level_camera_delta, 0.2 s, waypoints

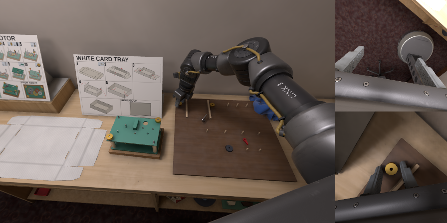R 67 620 617, -15 98 14, 68 0 73, 38. L -510 338 23, 0 100 0, 96 0 29, 110. Base. Head -17 48. Camera 650, 0 75 67, 100 0 0

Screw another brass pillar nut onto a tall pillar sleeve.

R500503500500500501500 L500500500 B500500500 E500500
